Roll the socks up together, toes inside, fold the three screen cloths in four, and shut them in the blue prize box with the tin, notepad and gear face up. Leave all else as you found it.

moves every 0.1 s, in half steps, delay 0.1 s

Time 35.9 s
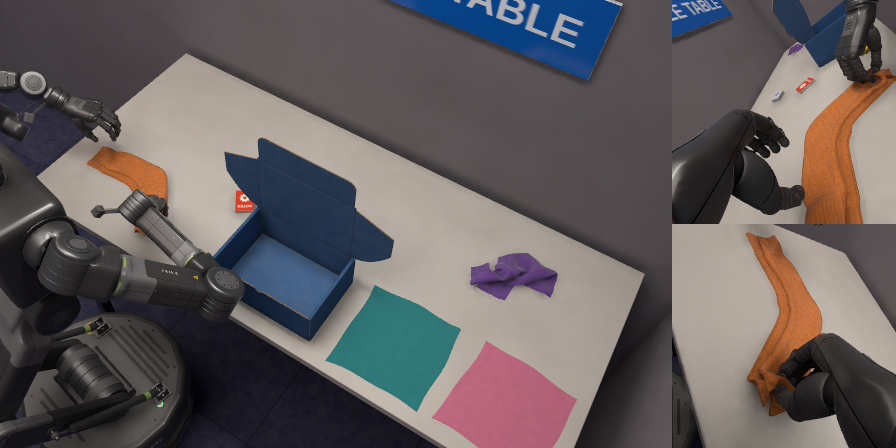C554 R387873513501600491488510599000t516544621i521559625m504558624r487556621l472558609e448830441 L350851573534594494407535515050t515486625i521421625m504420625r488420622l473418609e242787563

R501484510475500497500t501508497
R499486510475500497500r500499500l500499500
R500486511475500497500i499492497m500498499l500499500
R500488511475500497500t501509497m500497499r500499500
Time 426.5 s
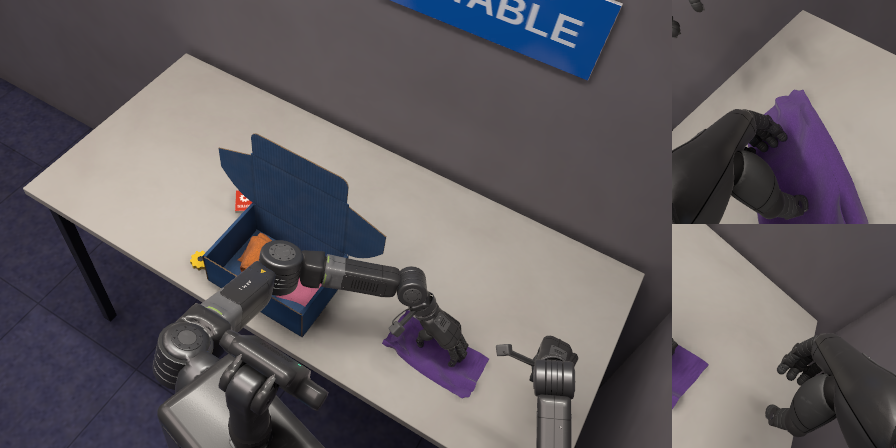C554 R624834398503600506550493586040t514519624i521574626m504574625r487574622l473577610e599805298 L577874424501600499415501553071t515496624i521411625m504411625r487411621l473413610e481815444

Lt501472498i500514500m501507500
Lt502472497i500513499m500509499r500504500l499501499
Li500511499m500510499r500508500l499504498
Lt500494499i500508499m500510500r500512500l499508498
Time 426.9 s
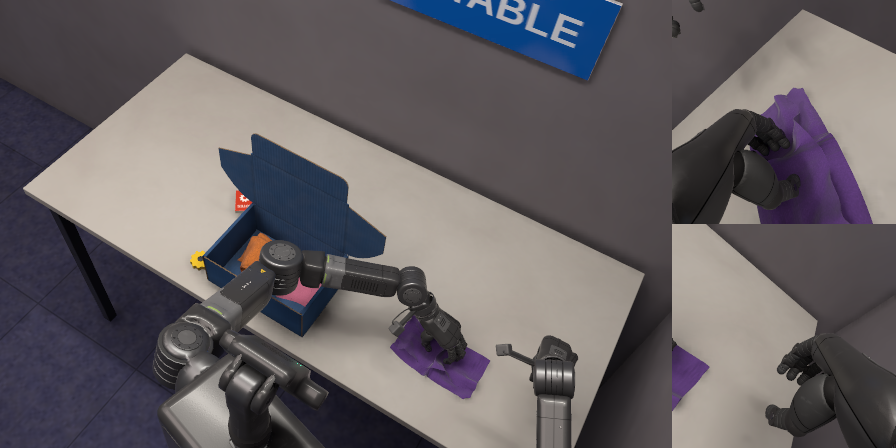C554 R624834398503600506550493586040t514519624i521574626m504574625r487574622l473577610e599805298 L577875424501600499415502553030t516468622i521426625m504420624r487419621l473419611e481815444

Lt499502501r500511500l499509498
Lt499504501i500503500m500505500r500509500l499507499
Lt500504501m500503500
Lt500507502i500497501m500500501r500499500l500499500
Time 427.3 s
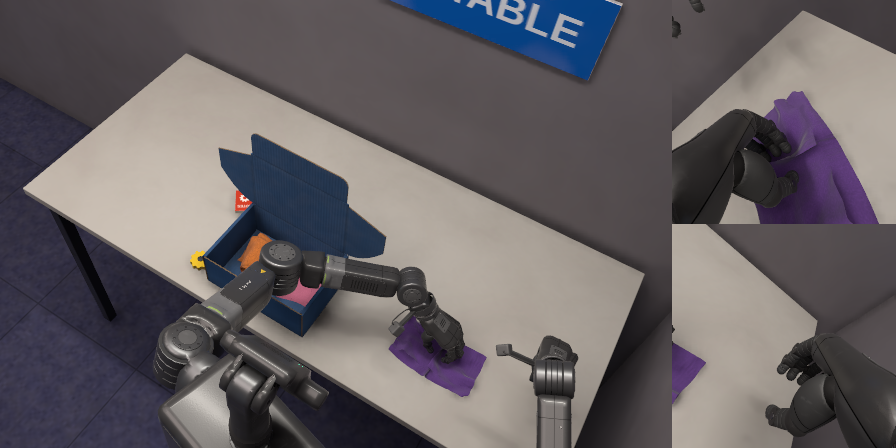C554 R624834398503600506550493586040t514519624i521574626m504574625r487574622l473577610e599805298 L577875424502600499415502553025t516470623i521431624m504428624r487431621l472429609e481815445

Lt499513502i500492501m500494501r500491500l500493500
Lt499517502i500488501m500491501r500488500l500487500
Lt500517501m500491500r500490500
Lt500514500m500495500
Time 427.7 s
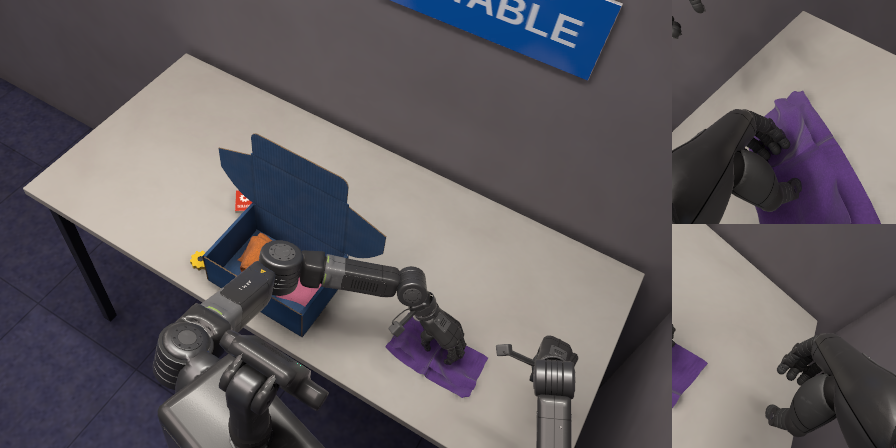C554 R624834398503600506550493586040t514519624i521574626m504574625r487574622l473577610e599805298 L577874424502600499415502553048t515482624i521420626m504420626r487420622l472418609e481815445

Lt501511500
Lt501509500
Lt501501500i500502500m500503500r500502500l500502500
Lt501490500i500503500m500502500r500506500l500505500
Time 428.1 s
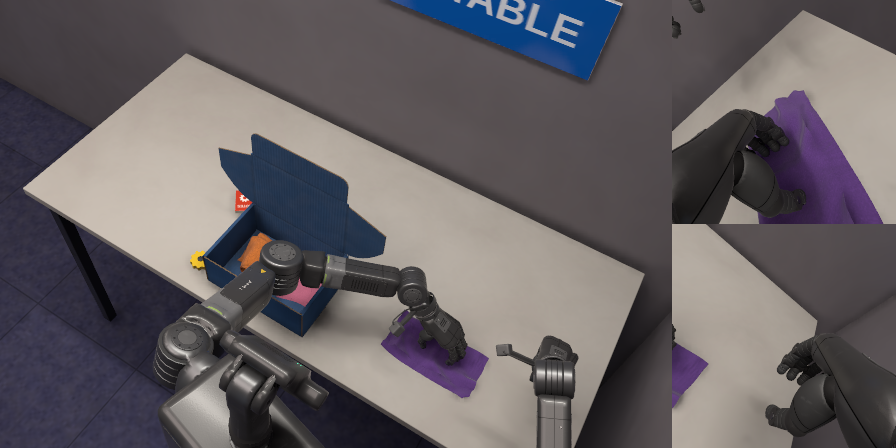C554 R624834398503600506550493586040t514519624i521574626m504574625r487574622l473577610e599805298 L577874424501600499415502553057t515491624i521419626m504418625r487418622l472417609e481815445

Lt501479498i500508499m500504499
Lt502469494i500513498m500506498
Lt502470492i500514497m500508498r500503500l500504500
Lt501485496i500510498m500508499r500506500l500506500
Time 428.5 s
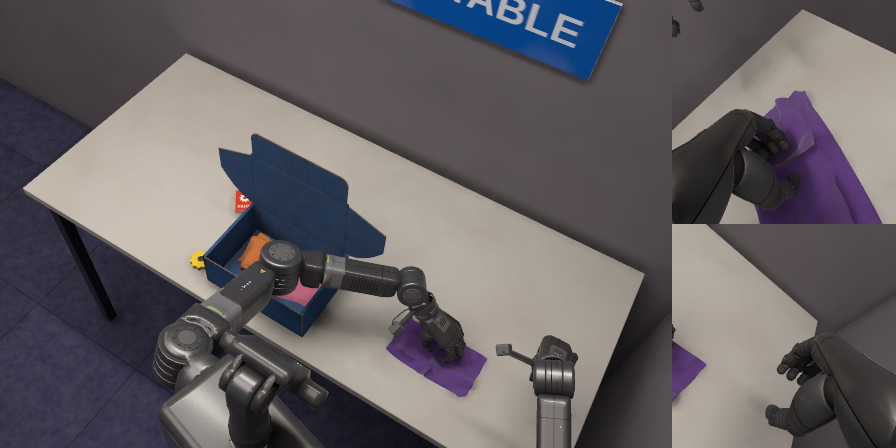C554 R624834398503600506550493586040t514519624i521574626m504574625r487574622l473577610e599805298 L577875424501600499415502553018t516462619i521432624m504425624r487424622l472422609e481815444

Lt500501501i500504500m500505500r500508500l500508500
Lt499508504i500500501m500503501r500507500l500507500
Lt499509504i500498501r500505500l501505500
Lt499507503r500502500
